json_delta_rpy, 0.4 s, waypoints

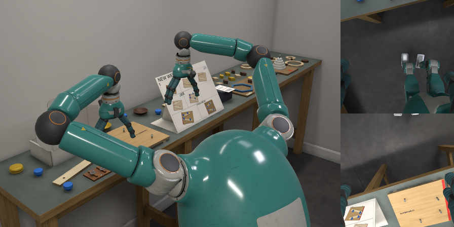R 475 -134 296, 0 0 -100, 0 100 0, 126, tips 0 -75 146, 12 74 147, -12 74 147. L 371 235 247, 0 0 -100, 0 -100 0, 126, tips 0 75 145, 12 -74 147, -12 -74 147. Base. Camera -731 734 865, 76 -51 -40, -56 -83 0

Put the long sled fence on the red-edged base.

{"right": {"position": {"x": 0.5, "y": -0.3, "z": -0.4}}, "left": {"position": {"x": 0.5, "y": -0.3, "z": -0.2}, "rotation": {"roll": 0.1, "pitch": 0.1, "yaw": 0.0}}, "base": {"forward": 70.8, "left": -66.6, "turn_left": 1.7}}
